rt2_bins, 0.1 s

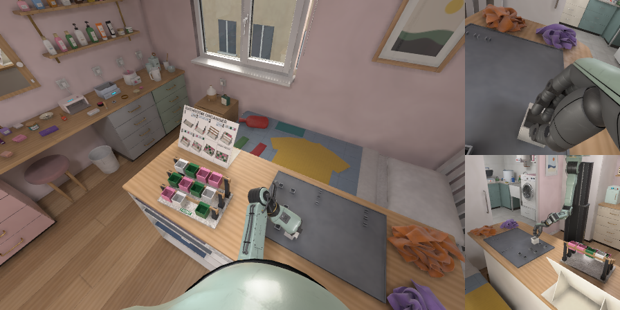R 532 -98 98, 30 -17 -94, -35 -93 6, 14, tips 19 40 149, 30 72 150, 8 73 150, -13 48 80. Base. Camera 105 28 933, 64 24 -73, 35 -94 0

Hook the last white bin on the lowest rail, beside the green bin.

0 128 128 124 128 128 128 225 128 128 128 128 128 128 128 128 128 128 128 128 128 128 128
